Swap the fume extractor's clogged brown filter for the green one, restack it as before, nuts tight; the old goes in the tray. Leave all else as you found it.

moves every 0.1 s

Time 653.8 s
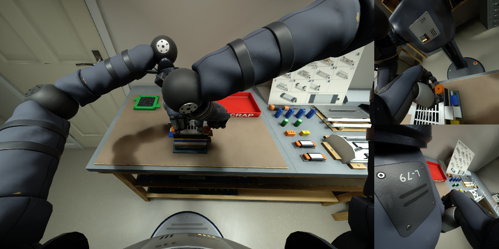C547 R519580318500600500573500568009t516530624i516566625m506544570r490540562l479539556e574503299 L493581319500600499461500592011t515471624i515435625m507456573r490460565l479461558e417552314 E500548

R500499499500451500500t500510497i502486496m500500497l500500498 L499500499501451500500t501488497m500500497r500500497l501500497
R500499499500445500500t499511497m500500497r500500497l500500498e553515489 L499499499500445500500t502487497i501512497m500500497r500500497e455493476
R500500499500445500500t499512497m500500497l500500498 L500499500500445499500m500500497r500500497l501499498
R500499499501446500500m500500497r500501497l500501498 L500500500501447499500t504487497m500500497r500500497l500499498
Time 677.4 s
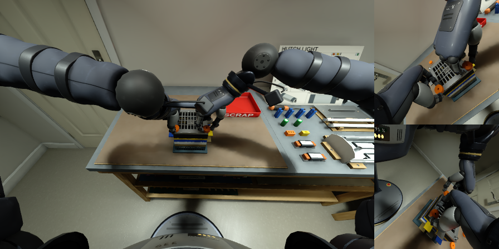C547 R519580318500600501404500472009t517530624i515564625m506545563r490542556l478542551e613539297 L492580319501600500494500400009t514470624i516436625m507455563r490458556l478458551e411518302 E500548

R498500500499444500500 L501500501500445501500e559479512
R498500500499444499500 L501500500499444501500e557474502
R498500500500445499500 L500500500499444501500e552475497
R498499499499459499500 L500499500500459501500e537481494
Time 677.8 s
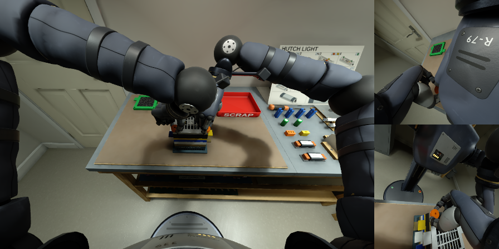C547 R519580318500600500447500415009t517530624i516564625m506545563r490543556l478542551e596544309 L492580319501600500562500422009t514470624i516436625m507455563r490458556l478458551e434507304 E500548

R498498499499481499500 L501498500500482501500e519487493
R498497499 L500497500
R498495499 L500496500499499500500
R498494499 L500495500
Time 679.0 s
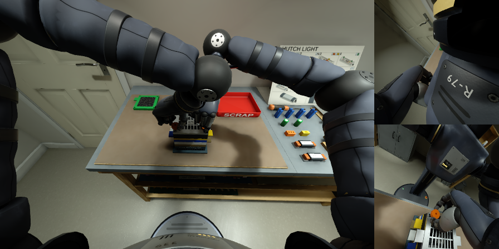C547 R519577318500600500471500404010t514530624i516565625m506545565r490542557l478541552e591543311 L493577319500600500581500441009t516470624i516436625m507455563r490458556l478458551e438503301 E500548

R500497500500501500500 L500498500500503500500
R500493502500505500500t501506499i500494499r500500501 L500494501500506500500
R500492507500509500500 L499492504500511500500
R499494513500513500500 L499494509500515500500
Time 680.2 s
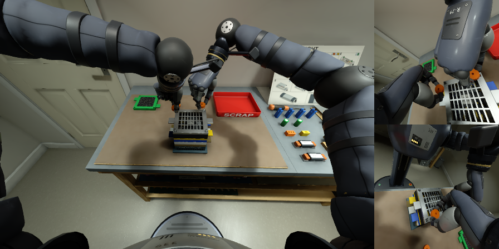C547 R518574344500600499425499433009t516531624i515566625m506545565r490542558l478541552e589540312 L492574340500600500528500404009t516470624i516436625m507455563r490458556l478458551e420510301 E500548

R498500533501516500500t500506499i501493498e490499504 L498499528500518499500
R498500533501515500500t500505499i501494499e488499504 L498500529501519500500
R498500533500515500500t500507498i501493498e486498504 L498501529501519500500
R498500533500516500500t500509498i501492498l501501499 L498501529500518500500
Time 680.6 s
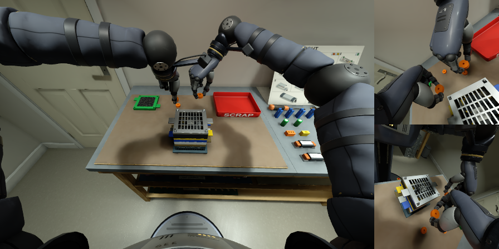C547 R517574359500600499412499453010t515530624i515565625m506545564r490542557l478541552e583540314 L491574352500600500500500400009t516470624i516436625m507455563r490458556l478458551e414516303 E500548

R497500533501516500500t500510497i501490497m500500499r500501499 L498503528500518500500
R498501533501515500500t501511497i502489497 L499507526500519500500
R498503533500515500500t501513496i502487496 L499512524501519499500
R498507532500516500500 L498517522501519499500
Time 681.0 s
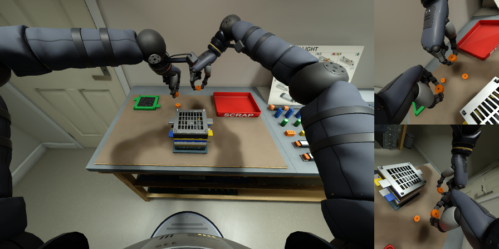C547 R516575374499600499403499475009t515531624i516565625m506545563r490543557l479542551e574540316 L490577364500600500472500404009t516470624i516436625m507455563r490458556l478458551e410524305 E500548

R498512529501516500500 L498521518500518500500e495519505
R499518526501516500500r500500499 L499525512500518500500e496519505
R499525520501516500500 L500527507501519500500e494521504
R499529514501515500500 L500528503501519500500
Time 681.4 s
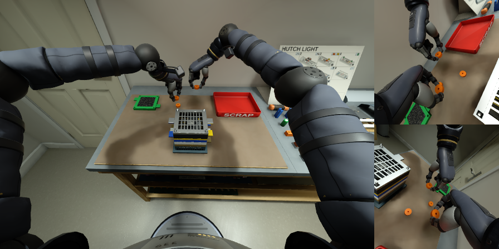C547 R515583385499600499400499500009t515531624i515565625m506545563r490543556l479542551e570544317 L490588370500600500446500416009t516470624i516436625m507455563r490458556l478458551e408533307 E500548

R499531507500515500500e517510498 L500528501500518500500
R500532503500516500500t501509498i501491498m500501499 L501528500500518500500
R501532500501514500500t501507498i501493498 L500526500500519499500
R500531500501511500500t501506499i501494499 L500524499500519499500
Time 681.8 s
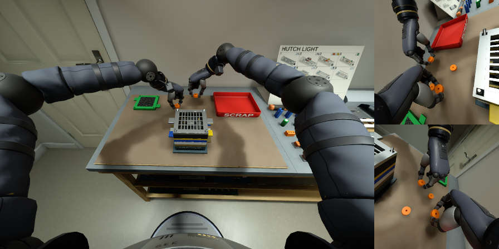C547 R515595387500600499402500520009t515531624i515565625m506545563r490543556l479542551e578549316 L490599371500600500427500432009t516470624i516436625m507455563r490458556l478458551e407543309 E500548

R499527500500507500500t501505499i501494499m500499501r499500501 L500521500500518500500
R500524499500503500500t500505499m500499502l500499501 L500518500500518500500
R500520500r500499501 L500515500501515500500
R500517500m500500502e499506501 L500513500501510500500
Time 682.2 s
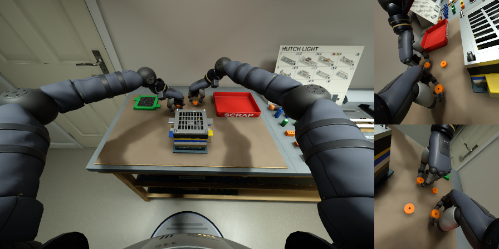C547 R515608387500600500404500529010t515530624i515565626m506544564r490543557l478541552e580554316 L490609371500600500410500456009t516470624i516436625m507455563r490458556l478458551e408553310 E500548

R500512499 L500510499500505500500
R500508499l500500501 L500506499500502500500t501487497
R500505499t500503499i500497499 L500503500t501494499i501506499
Rt500499500i500501500m500500499l500500499 Lt500501500i500499500
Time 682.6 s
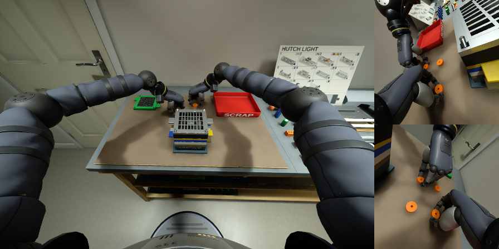C547 R515612387500600500404500529010t515530624i515565626m506544565r490542557l478541553e579556316 L490612371500600500408500460010t516470624i516436625m507455563r490458556l478458551e408555311 E500548

R500501500t500498500i500502500l500500499 Lt500502500i500498500
Rt500497500i500503500 Lt500503500i500498500
Rt500496500i500504500 Lt500503500i500497500
Rt500494500i500506500m500499503r500500502l501500501 Lt500505500i500495500m500501503r500501502l500501502
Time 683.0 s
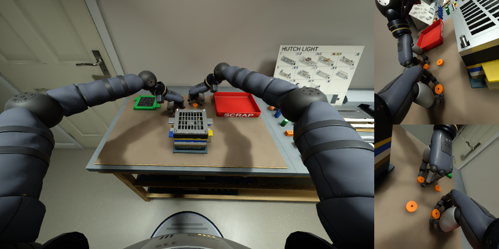C547 R515612387500600500404500529014t515527624i515568625m506544564r490542557l478541552e579556316 L490612371500600500408500460015t516474624i516433626m507455563r490458556l478458551e408555311 E500548

Ri500506500m500500506r500500504l501498503 Li500495500m500501507r500501504l500501503
Rt500496500i500503500m500500506r500499503l501498505 Lt500503500m500502507l501502506
Rt500498500i499500500m500500506r500500502l500500504 Lt499502500m499500506r500501506
Ri500499500r500500502l500500502 Lm499500504l500500503
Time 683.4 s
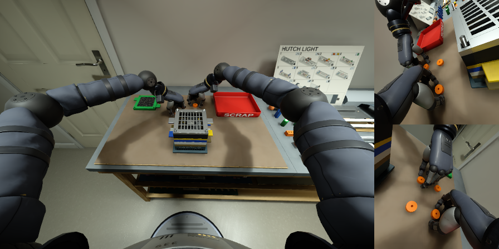C547 R515612387500600500404500529022t515522624i515573625m506544571r490541561l479539556e579556316 L490612371500600500408500460020t516478624i516428626m507457571r490459561l479460556e408555311 E500548

Ri500499500m500500503r500500502l500500502 Li499500500m500499503r500501505l500500502
Rr500500502l501499502 Lr500500502l500500502
Rr500500502l500500502 Lr500500502
Rr500500502l500500502 Lm500500501
hold
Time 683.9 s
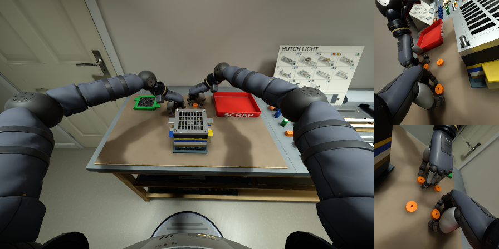C547 R515612387500600500404500529022t515521624i515573625m506544574r490542564l478539559e579556316 L490612371500600500408500460021t515478624i515428626m507456574r490460566l478460559e408555311 E500548

R500496500r500499501 L500498499
R501491499t500499500i500501500r500499501 L500494499t500501500i500499500
R502487497499502500500t500490500i500509500e503497499 L500491498499499500500t500509500i500491500e499491499
R504485494497505501500t500482500i500517500e510490497 L499489496497496499500t500518500i500483500e500494500
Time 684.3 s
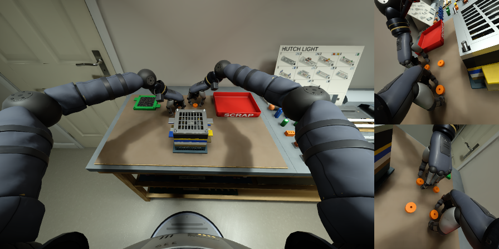C547 R516610387500600500404500529023t515521624i515574626m506544574r490541565l478539560e580555316 L490610370500600500408500460022t515479624i515427626m507457574r490460566l478460559e408553310 E500548

R508485491496509502500t500476500i500523500e518485494 L498488495496492498500t500524500i500477500e495490497
R512485487494514503500t500481500i500519500 L497489492494488497500t500520500i500481499
R514487482492516504500 L496488489493486496500
R517489479492516504500 L496489486493486495500
